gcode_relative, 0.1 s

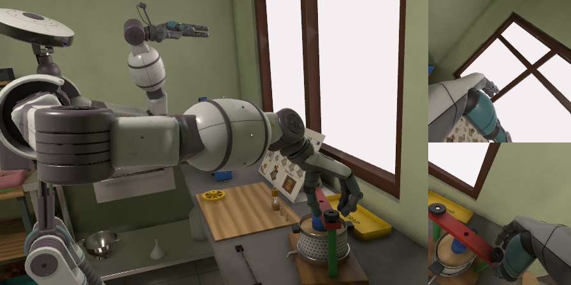R 639 -620 220, 0 -2 -100, 94 -35 1, 43, tips 22 26 153, 34 90 155, 9 90 154. L 609 94 721, 71 -69 -17, -69 -72 3, 119, tips 21 14 152, 30 -130 154, 6 -130 154. Base. Camera 109 -1245 631, 35 90 -26, 92 -38 -11

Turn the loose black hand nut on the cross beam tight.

T1 G91 G1 X0.1 Y0.3 Z-0.4 A-0.1 B0.4 C7.1 S42.9
